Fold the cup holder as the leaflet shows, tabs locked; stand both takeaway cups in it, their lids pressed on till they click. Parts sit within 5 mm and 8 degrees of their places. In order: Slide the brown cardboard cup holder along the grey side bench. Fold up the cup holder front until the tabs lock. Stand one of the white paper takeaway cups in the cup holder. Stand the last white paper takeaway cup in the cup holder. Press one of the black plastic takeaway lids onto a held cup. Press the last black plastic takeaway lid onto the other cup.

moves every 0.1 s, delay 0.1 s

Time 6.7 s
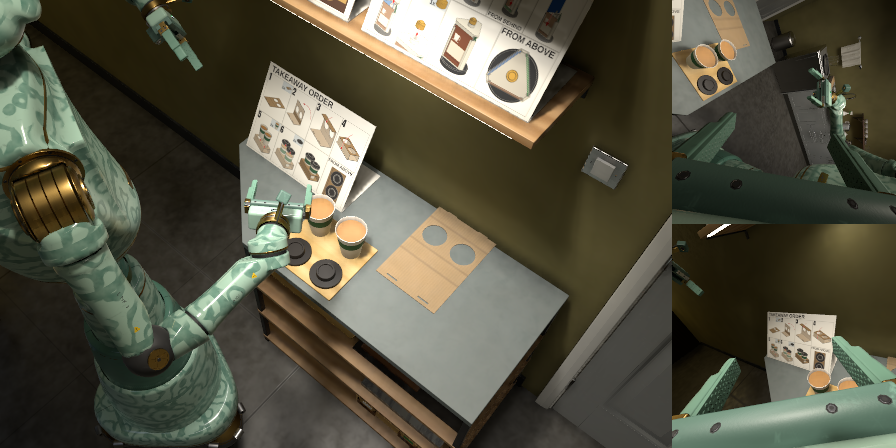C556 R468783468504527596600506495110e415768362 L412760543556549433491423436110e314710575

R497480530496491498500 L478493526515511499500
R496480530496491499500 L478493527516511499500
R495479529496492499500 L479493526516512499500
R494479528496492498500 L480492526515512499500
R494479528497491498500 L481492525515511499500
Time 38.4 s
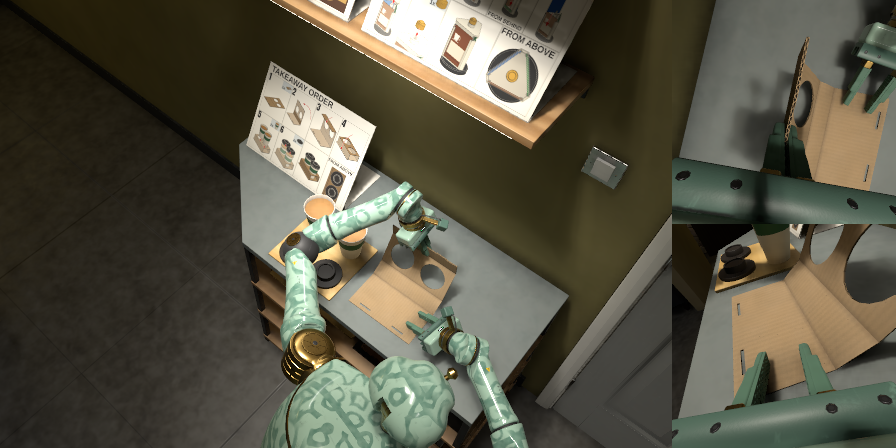C556 R552903443443551565575500566036e599875338 L560870479535593489437515423002e476844464

L500501501500500500540
L500501501500500500540
L500501501500500500540
L500500500500500500513
L500499500
L497492501
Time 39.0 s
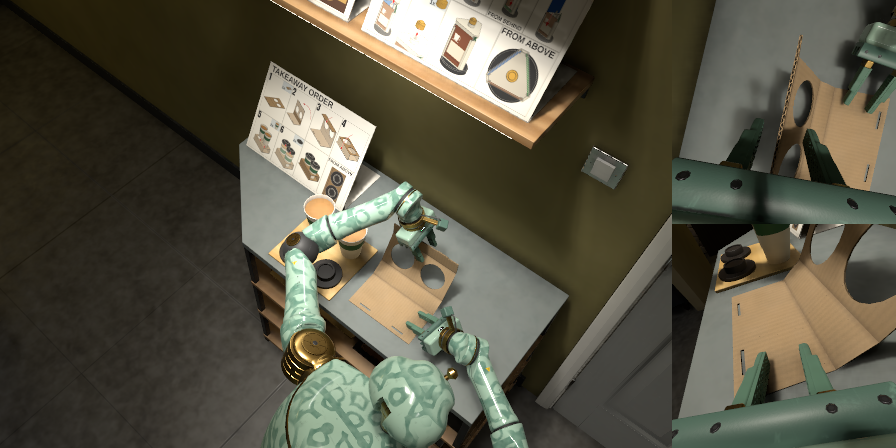C556 R552903443443551565575500566036e599875338 L560870479535593490438515423048e476844464

L494484504
L494475510501500499500
L496472518502500498500
L505479531503500497500
L514492540504500497500
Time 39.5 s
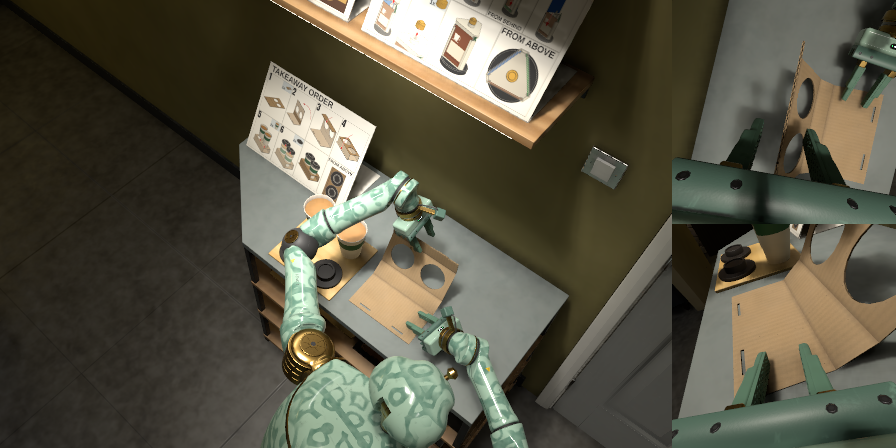C556 R552903443443551565575500566036e599875338 L557859484537592491438518424048e477839465

L516508536504500497500
L510518524504500498500
L497516505502500499500
L484509489500500500500
L475500479499500501500e470506497
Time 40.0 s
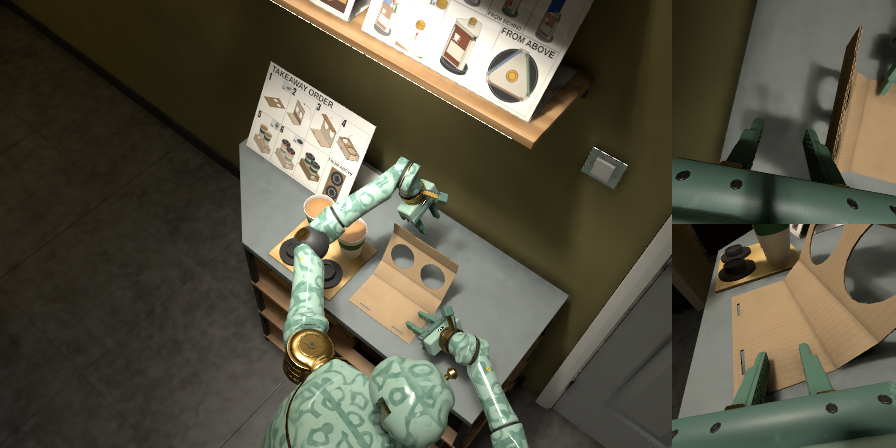C556 R552903443443551565575500566036e599875338 L561863496540591495438524425048e481840465

L472493475498500501500
L470492473497500502500
L468494472496500503500
L467498470495500504500
L466502469494500505500
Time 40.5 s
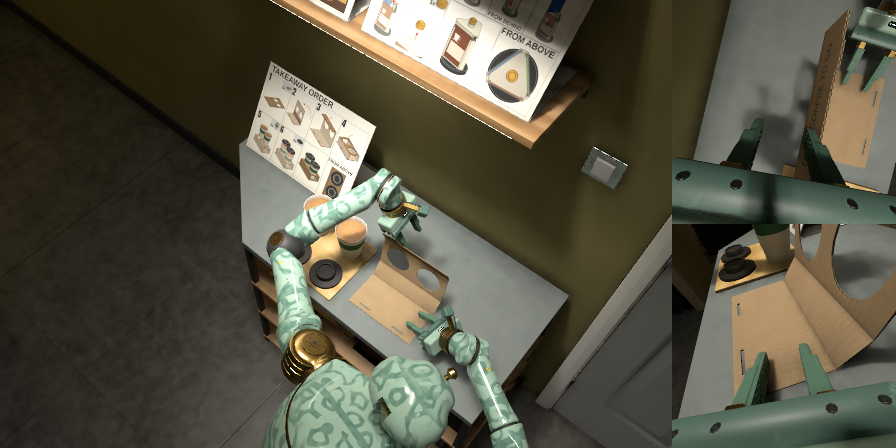C556 R552903443443551565575500566036e599875338 L545860481538592493438519424048e461839461

L467507468493500506500
L468512468492501506500
L470518469491501507500
L472523469490500508500
L476528471490500508500
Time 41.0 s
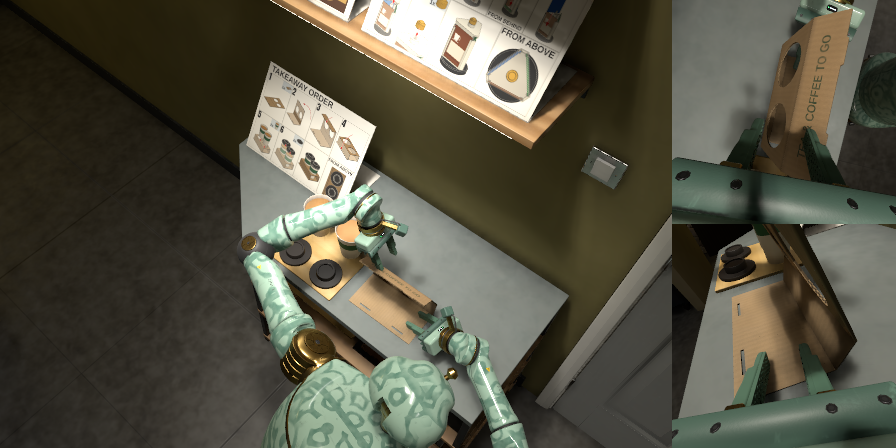C556 R552903443443551565575500566036e599875338 L530864466530594483437506423048e448834456

L479530475489500508500
L482533479489500509500
L485534483489500510500
L490533488488501510500
L494530493488501509500
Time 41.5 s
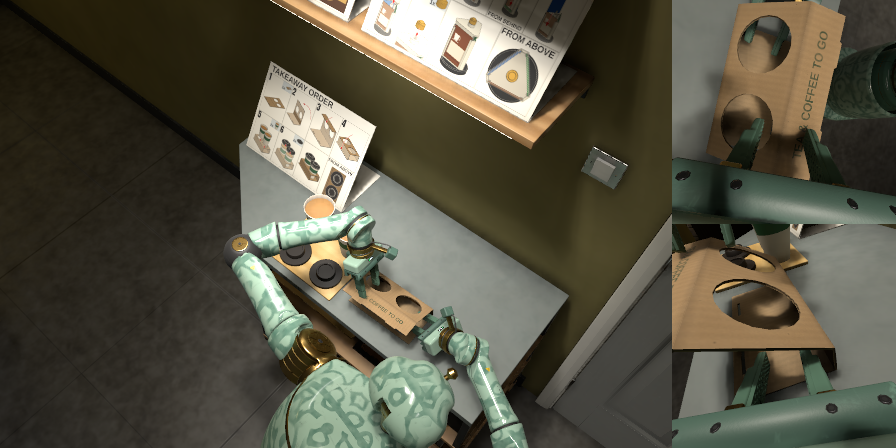C556 R552903443443551565575500566036e599875338 L519882453514592463439478424048e443833454

L497525497491500508500
L498518498494500506500
hold
L500504501
hold
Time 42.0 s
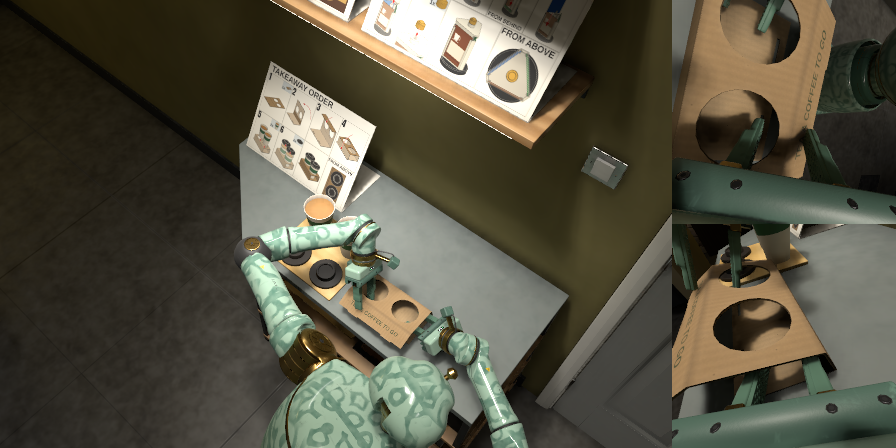C556 R552903443443551565575500566036e599875338 L518891451504587451441462428048e447838456

L501501501
L501500501500500500460
L501500501500500500460
L501501501500500500460
hold
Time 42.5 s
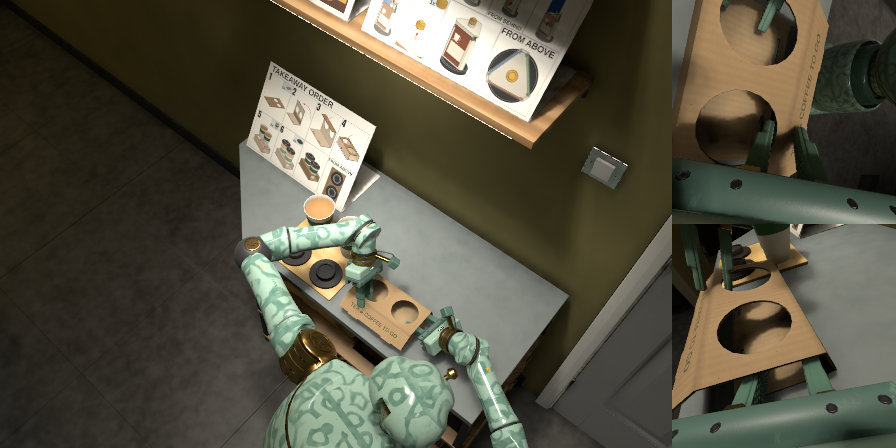C556 R552903443443551565575500566036e599875338 L518891451504587451442462428015e447838456

L500500501501500499500
L500501501502500497500
L501501501505500495500
L501501502508500493500
L502501503511500490500
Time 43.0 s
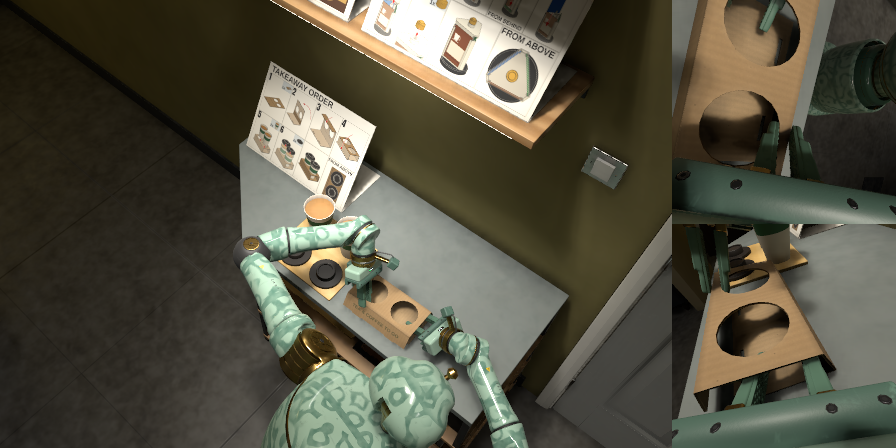C556 R552903443443551565575500566036e599875338 L518892451506588454441466427014e446837455

L502501503513501488500
L503501503514501488500
L503500503514501488500
L503500503513501489500
L502500502511501490500
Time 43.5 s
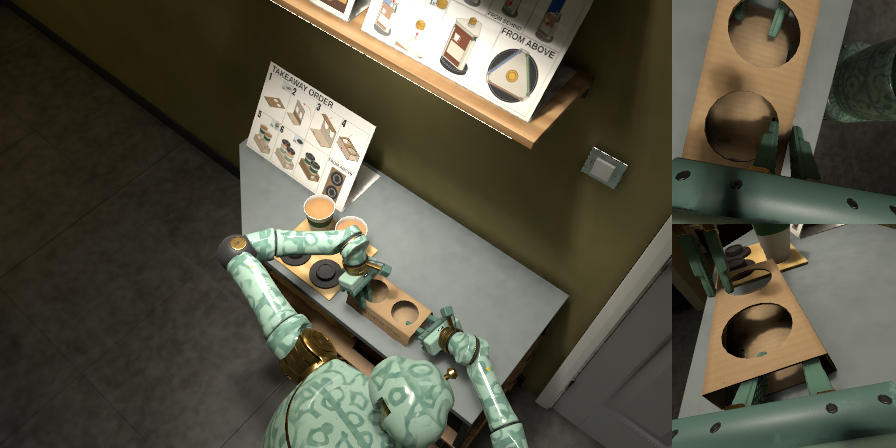C556 R551903443443551565575500566036e599875338 L519893452523594475438495422015e437826449

L502501502508501492500e491492491
hold
hold
hold
L502498501
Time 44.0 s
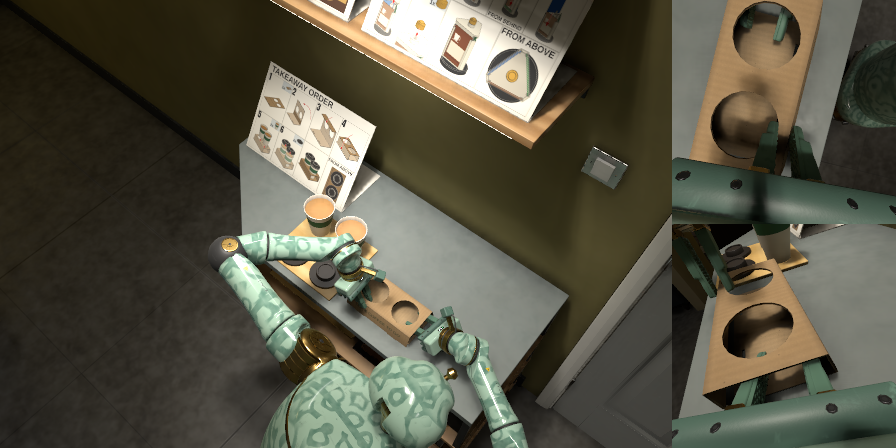C556 R551903443443551565575500566036e599875338 L519893452529594483437505422015e434824447

L502495501
L503495503501502498500
L505496504502503497500
L504498504502503497500
L503499502
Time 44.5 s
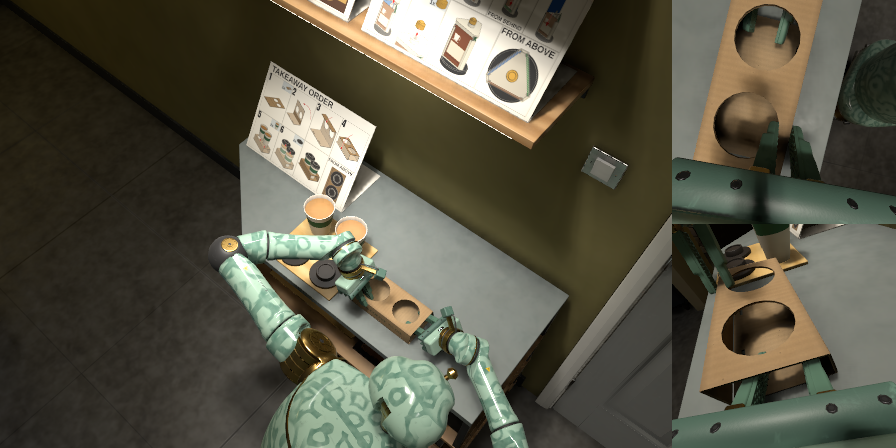C556 R552903443443551565575500566036e599875338 L520891453530594483436507424015e435824447

hold
hold
hold
L501503500
L501506501
L501507501
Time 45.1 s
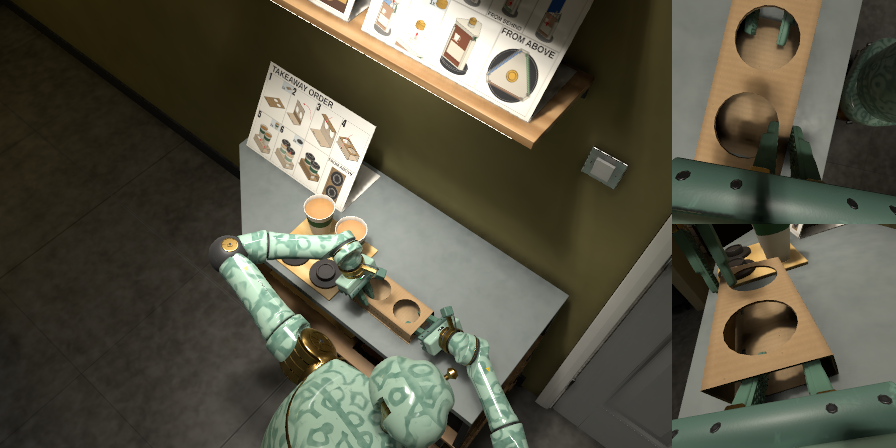C556 R552903443443551565575500566036e599875338 L520892454532594484435509424014e434824447

L502505502
hold
L502504502
L503504502
L503504503
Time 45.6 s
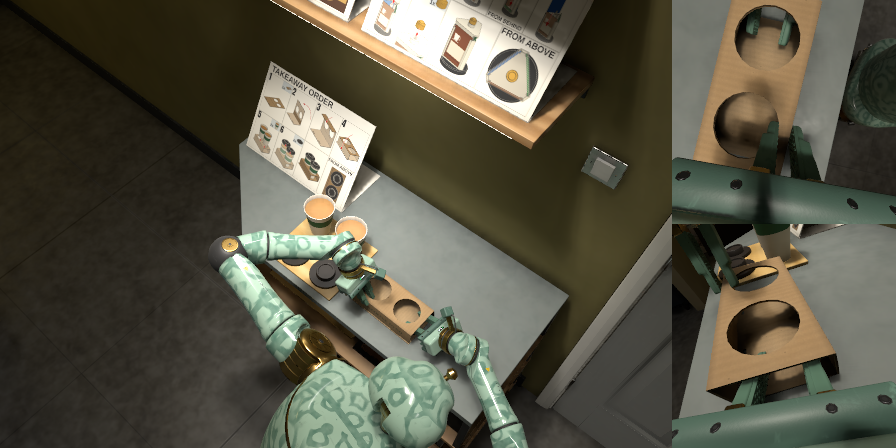C556 R551903443443551565575500566036e599875338 L520892454532593484435509424015e435824448

L503505503
hold
L503504503
L503504503
L503504503
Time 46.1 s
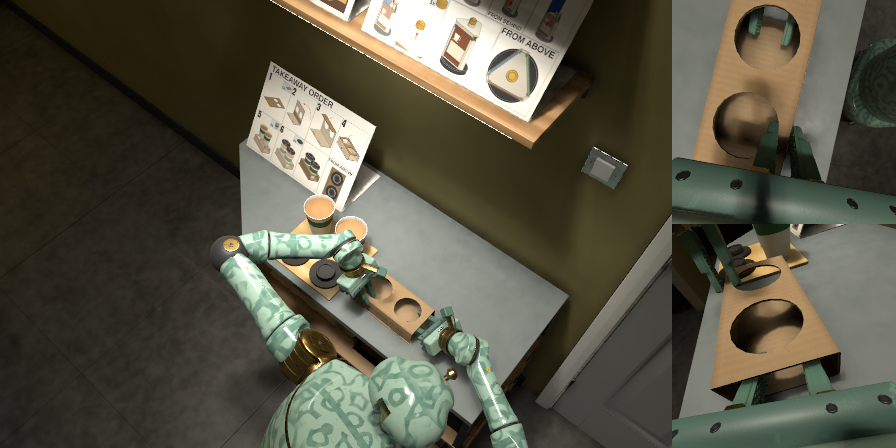C556 R551903443443551565575500566036e599875338 L521892455532593484435509424015e435825448

L503504503
L503505503
L503504503
hold
hold
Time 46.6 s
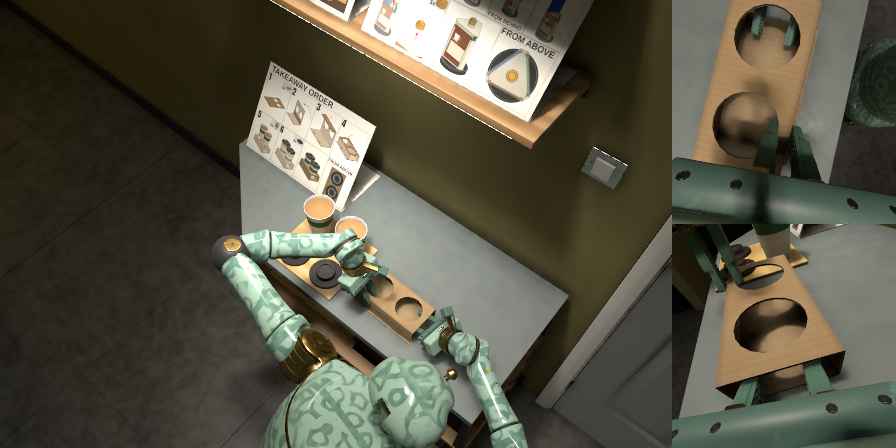C556 R551903443443551565575500566036e599875338 L522892456531594483435508424015e436826449

hold
L502504502
L502504503
L503505503
L503504504
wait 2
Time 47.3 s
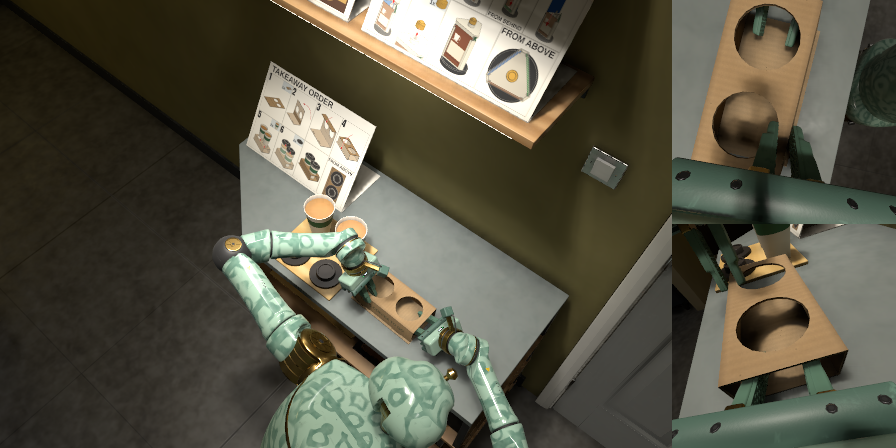C556 R551903443443551565575500566036e599875338 L522892456531594483435508424015e437826449

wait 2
L502505503
hold
L502505504
L503505504
hold
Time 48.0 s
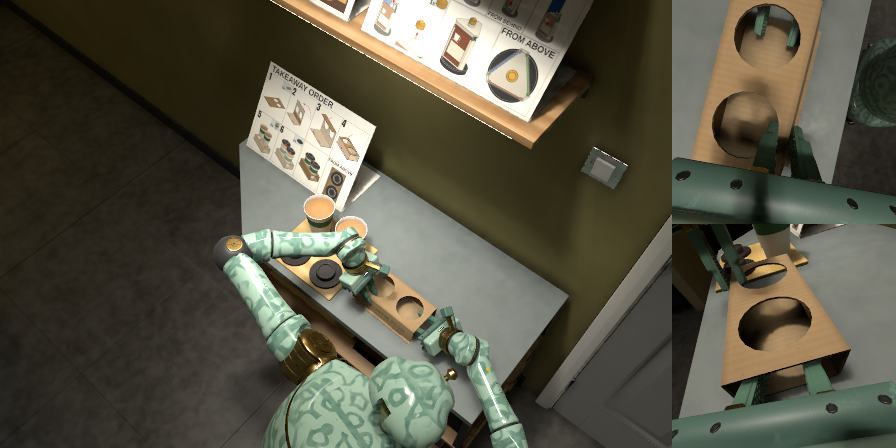C556 R552903443443551565575500566036e599875338 L522892456531594483435507424015e437827450

L502506503
hold
hold
L500501501500500499500
L500501501501500499500
L500499500
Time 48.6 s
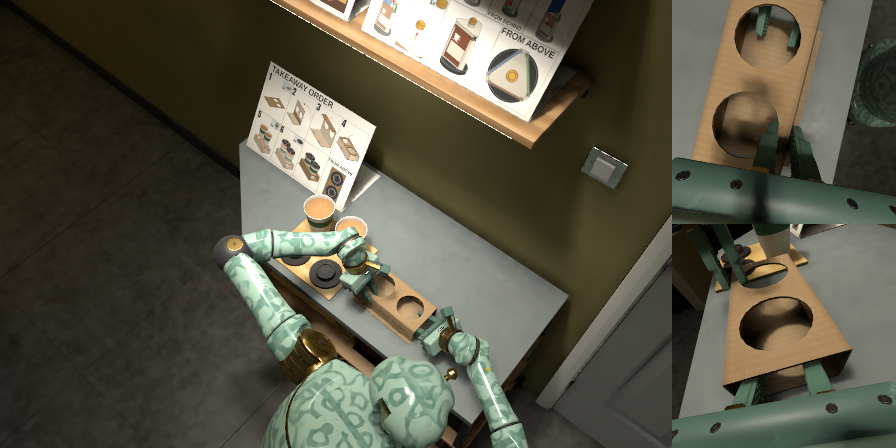C556 R552903443443551565575500566036e599875338 L523892457532593484435509424015e437827449

L499498500
L499498500
L500499501501500499500
L500499501
hold
hold
